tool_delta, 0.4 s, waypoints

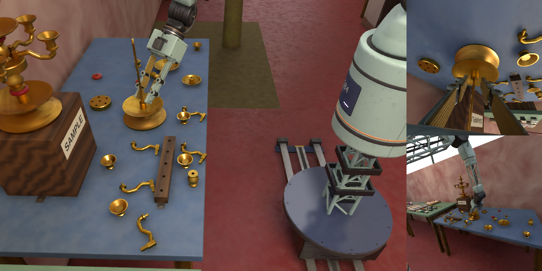R -224 684 991, -43 72 -54, 79 1 -62, 42. Base. Camera 784, 0 67 74, 100 0 0

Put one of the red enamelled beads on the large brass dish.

R513477444504507507503 B500500500
